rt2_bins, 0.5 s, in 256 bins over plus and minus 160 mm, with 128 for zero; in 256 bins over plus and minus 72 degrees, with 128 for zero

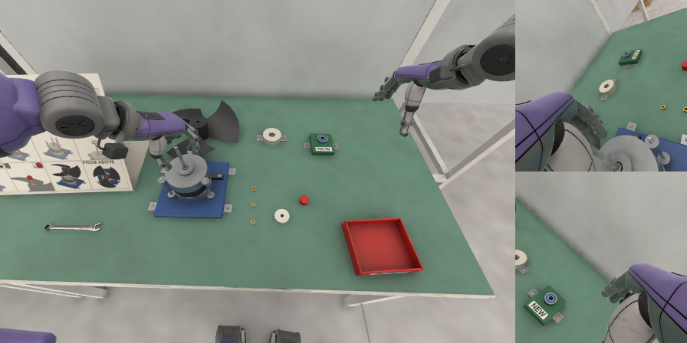R 528 -265 209, 0 0 -100, 97 23 0, 96, tips 15 -12 123, 21 106 124, 4 106 125, -13 107 122. L 415 207 146, 0 0 -100, -80 60 0, 52, tips 15 -13 124, 24 -80 125, 6 -80 125, -10 -40 66. Base. Head 4 55. Camera 114 6 537, 57 4 -82, 8 -100 0

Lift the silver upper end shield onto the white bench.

0 128 128 128 128 128 128 0 128 128 128 128 128 128 128 128 128 128 128 128 128 128 102 128 128 128 116 128 128 128 128 128 128 128 128 128 128 128 128 128 128 128 128 128
